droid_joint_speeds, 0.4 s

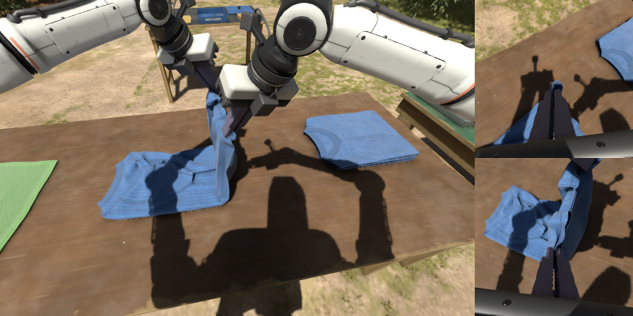R joints 89 25 -75 101 82 -79 55, 496 17 1063, 27 37 -89, 39 -89 -25, 4. L joints 95 23 -87 66 91 -64 26, 678 62 1063, 40 -35 -84, -34 -91 22, 4. Torso joints 397. Base. Head 0 49. Camera 148 0 1364, 66 0 -75, 0 -100 0

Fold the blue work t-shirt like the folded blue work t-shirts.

[-0.03, 0.23, 0.04, 0.18, -0.03, -0.04, 0.13, 1.00, -0.04, -0.31, 0.07, -0.30, 0.03, -0.03, -0.16, 0.99, 0.001, 0.000, 0.000, 0.163, 0.00, 0.00]
